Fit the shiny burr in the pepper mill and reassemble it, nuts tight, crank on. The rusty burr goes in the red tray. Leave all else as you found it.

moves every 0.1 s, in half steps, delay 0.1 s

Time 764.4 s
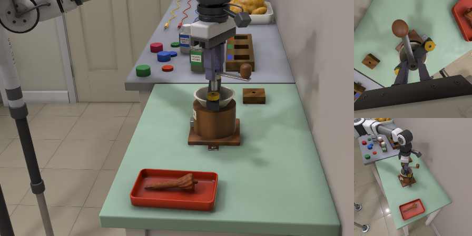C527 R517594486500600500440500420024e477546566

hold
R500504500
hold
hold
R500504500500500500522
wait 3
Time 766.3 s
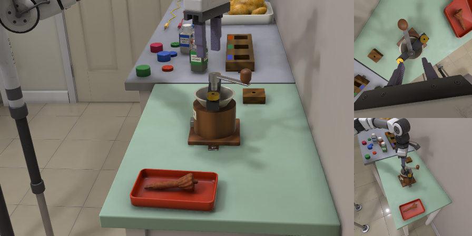C527 R510576489500600500440500420046e474537569

R426480540500500500500
R438492532
R458496523
R478500511
hold
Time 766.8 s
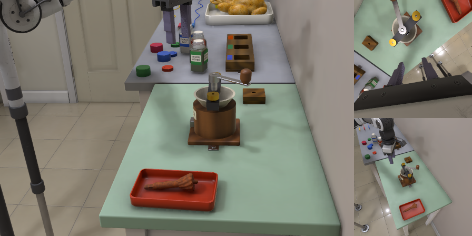C527 R497573496501600500440500420058e470535580

hold
R500500500
hold
hold
hold
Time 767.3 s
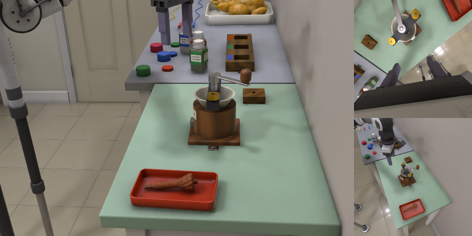C527 R496573496500600500440500420070e470535580

hold
hold
hold
hold
hold
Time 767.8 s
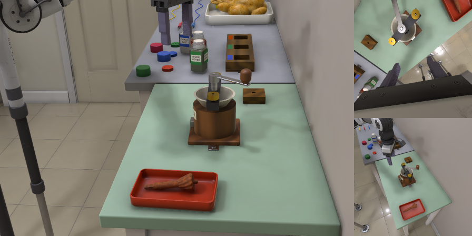C527 R497573496500600500440500420070e470535580

done
